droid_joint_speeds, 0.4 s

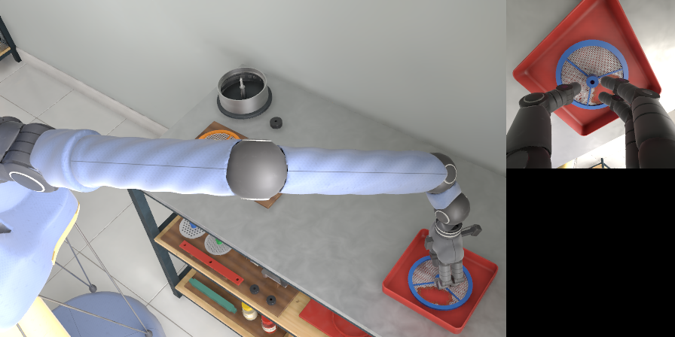R joints 10 106 -56 62 -54 34 -147, 279 -1152 63, 0 -1 -100, -86 -51 1, 32, tips 0 -28 176, 15 27 178, -15 26 178. Torso joints 662. Base. Camera -594 -1149 1458, 58 31 -75, 35 -93 -12

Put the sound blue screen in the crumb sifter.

[0.18, 0.28, -0.03, 0.57, 0.00, -0.15, 0.00, 0.74, 0.000, 0.000, 0.000, 0.000, 0.000, 0.000, 0.000, 0.000, 0.000, 0.000, 0.000, 0.000, 0.000]
